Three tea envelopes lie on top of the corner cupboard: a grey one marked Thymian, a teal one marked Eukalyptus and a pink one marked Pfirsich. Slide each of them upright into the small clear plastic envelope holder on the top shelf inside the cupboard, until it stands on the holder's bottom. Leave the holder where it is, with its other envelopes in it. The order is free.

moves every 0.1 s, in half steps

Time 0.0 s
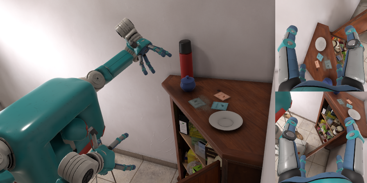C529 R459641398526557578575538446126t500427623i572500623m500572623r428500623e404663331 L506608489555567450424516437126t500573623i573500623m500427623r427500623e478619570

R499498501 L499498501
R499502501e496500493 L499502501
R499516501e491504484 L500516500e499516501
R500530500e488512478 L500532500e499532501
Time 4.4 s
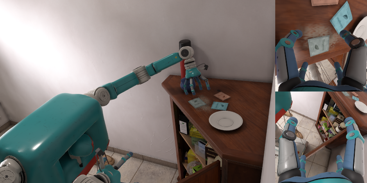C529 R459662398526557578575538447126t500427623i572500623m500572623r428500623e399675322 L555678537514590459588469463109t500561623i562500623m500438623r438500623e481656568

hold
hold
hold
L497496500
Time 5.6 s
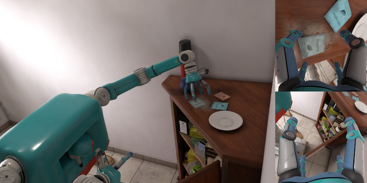C529 R459662398526557578575538447126t500427623i572500623m500572623r428500623e399675322 L554682528515590459588469464109t500561623i562500623m500438623r438500623e481658568

L497528465
L498518489
hold
hold
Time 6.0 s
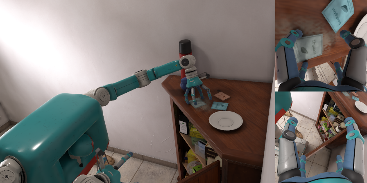C529 R459662398526557578575538447126t500427623i572500623m500572623r428500623e399675322 L554685525514590459588469464109t500561623i562500623m500438623r438500623e481661567

L499498501
hold
hold
hold
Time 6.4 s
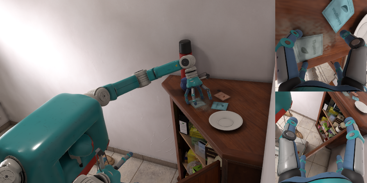C529 R459662398526557578575538447126t500427623i572500623m500572623r428500623e399675322 L554685525514590459588469464109t500561623i562500623m500438623r438500623e481661567

L497500503t500493500i495500500m500505500r505500500
L497504506
L498506507t500495500i495500500m500505500r505500500
L498508507i496500500m500505500r504500500
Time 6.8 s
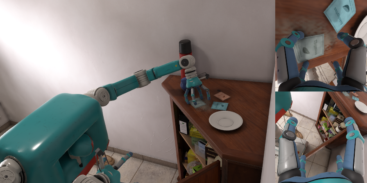C529 R459662398526557578575538447126t500427623i572500623m500572623r428500623e399675322 L553686526514590459588469464099t500555623i557500623m500443623r443500623e480662568

hold
Lt500499500i499500500m500501500
Lt500500501i493500501m500507501r506500501
Lt500498501i491500501m500509501r508500501
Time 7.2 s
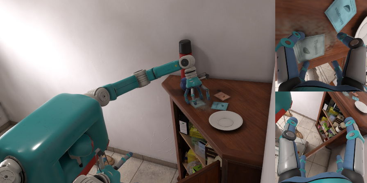C529 R459662398526557578575538447126t500427623i572500623m500572623r428500623e399675322 L553686526514590459588470464096t500555624i555500623m500445623r448500623e480662568

hold
L496506498499508499500t500500499i499500500m500501500r497500499
L492506494499518499500
L486506491500528500500m500501500
